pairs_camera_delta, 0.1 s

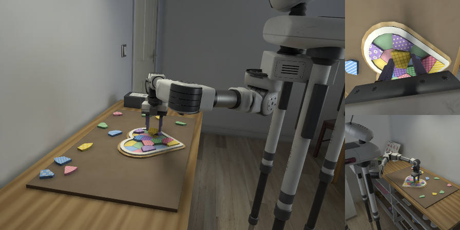R -85 61 1164, -7 94 33, 99 10 -8, 46. Base. Camera 1332, 7 -94 -33

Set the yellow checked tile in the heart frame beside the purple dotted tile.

position x=+2 y=+7 z=-2 rotation rx=-0.3 ry=+3.7 rz=+1.4 grip=-6 | base forward=+0 left=+0 turn_left=+0.0
